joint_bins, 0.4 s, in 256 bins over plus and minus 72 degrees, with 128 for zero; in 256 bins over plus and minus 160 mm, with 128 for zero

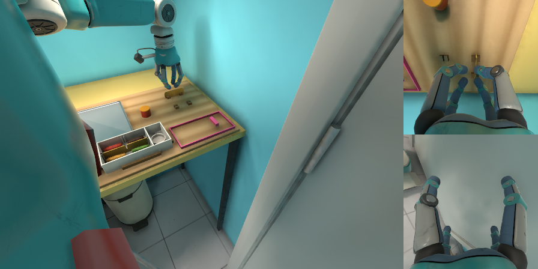R joints -28 7 9 64 110 -28 -46, 189 -364 689, 73 16 -66, 38 -91 20, 126, tips 0 -73 123, 72 0 123, 0 72 123, -72 0 123. L joints 18 57 -14 66 60 -81 -62, 409 596 930, 2 -1 -100, -59 80 -2, 21, tips 0 17 123, 17 0 123, 0 -17 123, -17 0 123. Torso joints 637. Base. Head 52 43. Camera 127 65 1237, 45 57 -68, 78 -62 0

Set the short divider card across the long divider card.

128 128 128 128 128 128 128 255 128 128 128 128 128 128 128 128 128 128 128 128 136 125 126 114 127 130 121 43 128 128 128 128 128 128 128 128 128 128 128 128 128 128 128 128 128 128
